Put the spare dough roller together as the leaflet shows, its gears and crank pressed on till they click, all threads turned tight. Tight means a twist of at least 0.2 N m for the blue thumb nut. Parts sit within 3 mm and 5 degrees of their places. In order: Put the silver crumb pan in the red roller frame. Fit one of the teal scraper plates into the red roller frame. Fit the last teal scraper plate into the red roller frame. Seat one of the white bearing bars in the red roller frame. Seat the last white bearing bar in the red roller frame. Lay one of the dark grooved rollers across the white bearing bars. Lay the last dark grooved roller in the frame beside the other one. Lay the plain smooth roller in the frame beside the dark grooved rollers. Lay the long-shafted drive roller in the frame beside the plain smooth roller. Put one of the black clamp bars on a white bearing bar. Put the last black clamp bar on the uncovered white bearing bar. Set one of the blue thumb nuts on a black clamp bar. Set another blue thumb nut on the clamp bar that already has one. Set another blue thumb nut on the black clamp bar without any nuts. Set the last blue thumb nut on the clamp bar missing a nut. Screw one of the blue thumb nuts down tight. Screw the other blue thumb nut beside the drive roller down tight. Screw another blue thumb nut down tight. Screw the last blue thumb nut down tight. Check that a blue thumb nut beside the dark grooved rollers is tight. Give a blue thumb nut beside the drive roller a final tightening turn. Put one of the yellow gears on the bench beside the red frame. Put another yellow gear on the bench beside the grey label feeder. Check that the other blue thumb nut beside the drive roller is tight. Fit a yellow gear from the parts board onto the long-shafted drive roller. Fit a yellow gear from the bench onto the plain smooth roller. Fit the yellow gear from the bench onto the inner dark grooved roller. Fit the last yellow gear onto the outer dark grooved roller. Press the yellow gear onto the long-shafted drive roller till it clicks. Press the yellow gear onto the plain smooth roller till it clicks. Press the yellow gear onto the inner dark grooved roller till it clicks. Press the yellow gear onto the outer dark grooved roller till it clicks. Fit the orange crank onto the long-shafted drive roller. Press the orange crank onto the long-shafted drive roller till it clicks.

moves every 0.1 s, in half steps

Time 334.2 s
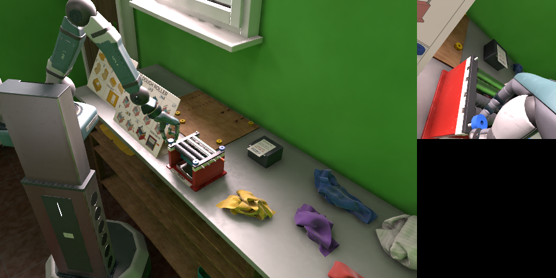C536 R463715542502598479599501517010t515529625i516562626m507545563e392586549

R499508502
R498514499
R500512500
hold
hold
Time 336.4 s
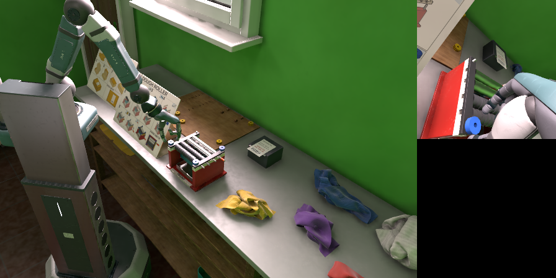C536 R464712543502598479599501517024t515520625i515574626m506543574e389584550

R556442554499486502500
R579458578499480502500
R587476596499476502500
R583484607499476502500
R576486613500476500500
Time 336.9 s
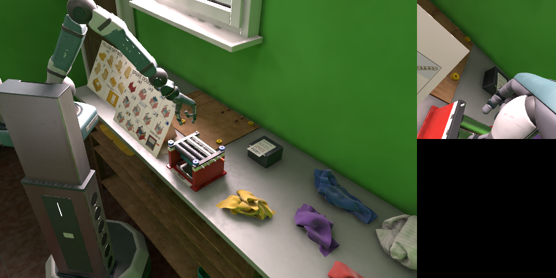C536 R482702562504598479594504534024t515520625i515574626m506543574e393586556

R566490622500476500500
R553496628500476500500
R539502633499476502500
R522506637499474502500
R504512639499474502500
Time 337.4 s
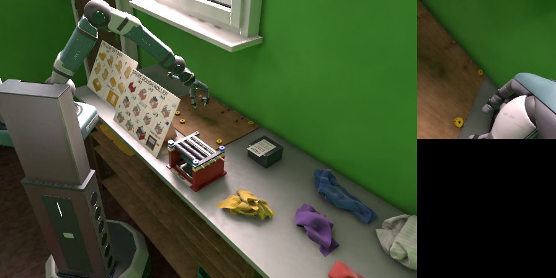C536 R495701593507598479584506554024t515520625i515574626m506543574e402593567

R489518639499472502500
R475524636497472503500
R463526634497472503500
R452528629497474503500
R446528627497474503500
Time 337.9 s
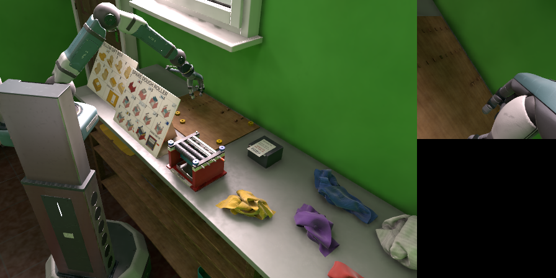C536 R489707627509597478568510572024t515520625i515574626m506543574e405599581

R441528625497474503500
R435528623497472503500
R428528618497474503500
R426532613497474503500
R424542608497474503500
